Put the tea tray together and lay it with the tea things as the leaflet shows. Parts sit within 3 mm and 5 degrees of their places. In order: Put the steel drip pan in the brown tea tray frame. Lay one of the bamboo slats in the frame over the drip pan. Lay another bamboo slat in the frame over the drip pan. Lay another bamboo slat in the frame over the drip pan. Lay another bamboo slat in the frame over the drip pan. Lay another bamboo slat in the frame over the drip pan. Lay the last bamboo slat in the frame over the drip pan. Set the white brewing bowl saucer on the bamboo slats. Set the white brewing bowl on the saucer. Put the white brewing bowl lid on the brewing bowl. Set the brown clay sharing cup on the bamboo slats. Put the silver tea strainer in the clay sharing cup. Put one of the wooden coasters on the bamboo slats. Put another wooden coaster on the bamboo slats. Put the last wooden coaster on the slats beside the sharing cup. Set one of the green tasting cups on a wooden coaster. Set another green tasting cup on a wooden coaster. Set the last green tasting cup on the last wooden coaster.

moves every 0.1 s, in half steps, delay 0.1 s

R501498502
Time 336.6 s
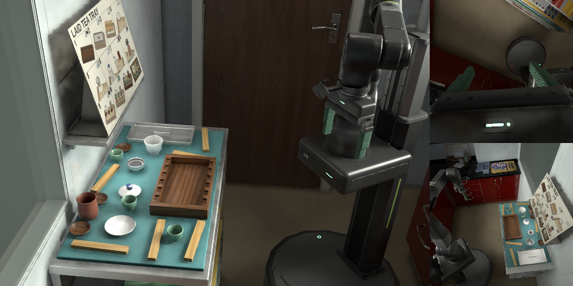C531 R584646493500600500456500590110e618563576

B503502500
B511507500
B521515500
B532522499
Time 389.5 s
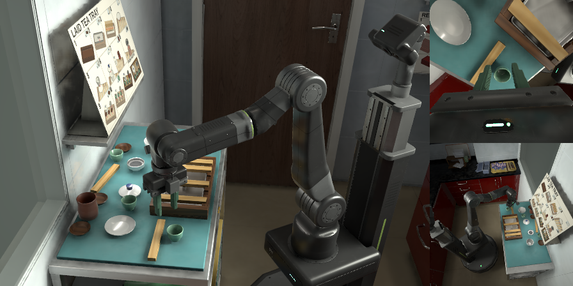C531 R475710504500600500583500556040e561626527

R487504460498538501500
R487504462498538501500
R489506461500538500500
R489510461500536500500
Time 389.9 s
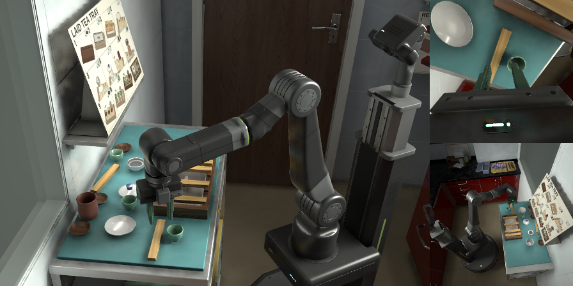C531 R472711494500600500597500526040e557628523

R488516466500536500500
R489520468498538501500
R494524477498536501500
R496526485500530500500
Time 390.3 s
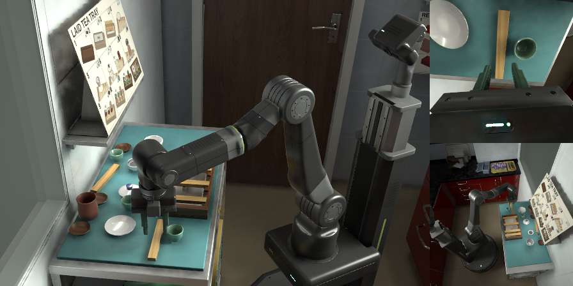C531 R470716488500600500600500499040e553630519

R500526492500520500500
R501522498500510500500
R502510501
hold
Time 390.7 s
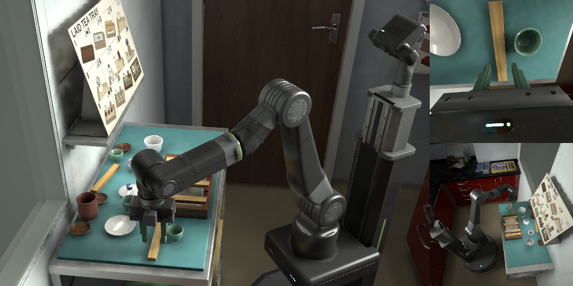C531 R470720488500600500600500492040e551631518

hold
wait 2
R501510502
R501520502
R500524500
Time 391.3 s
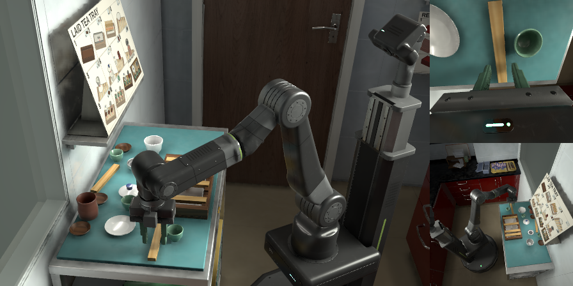C531 R469723488500600500600500493040e551631517

R502522499
R502516501
R502508501
R501502502
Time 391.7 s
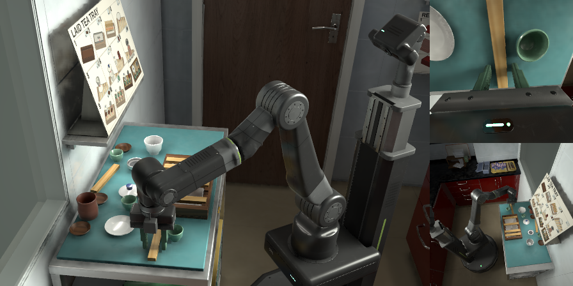C531 R470726488500600500600500493040e550632517

hold
R500500500501500502460
R502498499
hold
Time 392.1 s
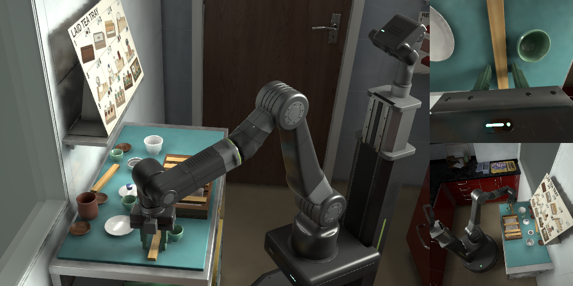C531 R469726488500600500600500493040e550632517

hold
hold
hold
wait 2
R502486501
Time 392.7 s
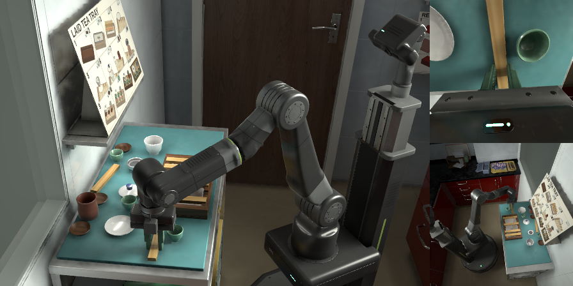C531 R469726488500600500600500493021e550632517

R502472501
R504458505498490501500
R505452509500478500500
R510454522500468500500
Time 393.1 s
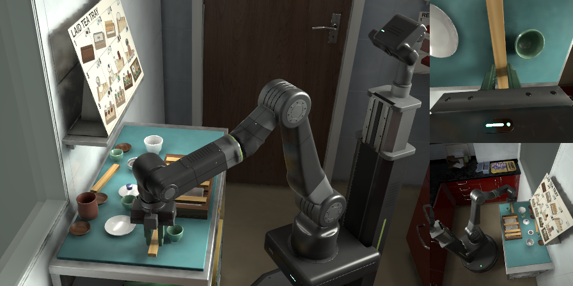C531 R470720488500600500600500498021e553630519

R515464531500464500500
R520472540500462500500
R521478544502462499500
R524484547502462499500
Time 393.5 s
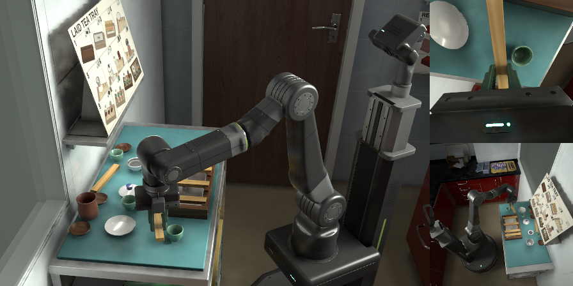C531 R473713495499600500597501525021e558627524

R524488547500462500500
R524490547500464500500
R524494547500464500500
R522496548502462499500
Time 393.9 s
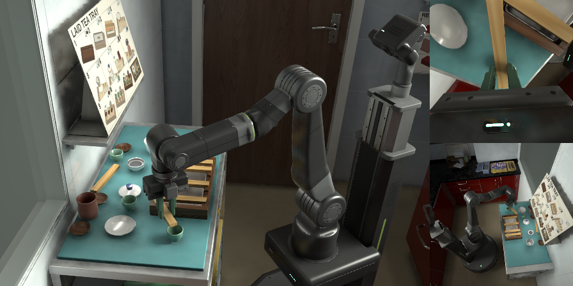C531 R478711507499600500584501554021e564625529

R522496548502462499500
R524498547500462500500
R524498549500462500500
R524498549500462500500
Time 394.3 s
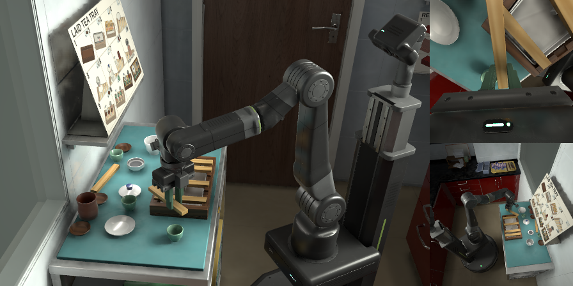C531 R482710516499600500568501573021e570623533

R524498547500462500500
R524500547502464499500
R522500548502464499500
R522502548500462500500
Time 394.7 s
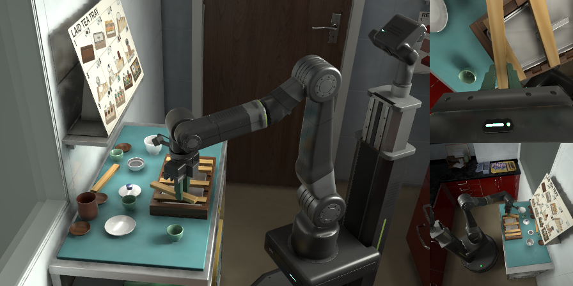C531 R487710526500600500545500589021e575622537

R524504547500462500500
R523504544502464499500
R519506538502468499500
R511508526501478502500
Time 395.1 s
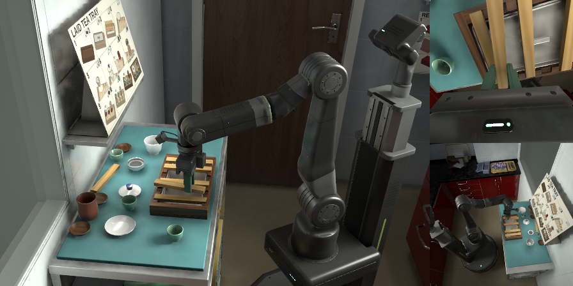C531 R492711536500600500519500598021e579621539

R508510514500486500500
hold
hold
hold
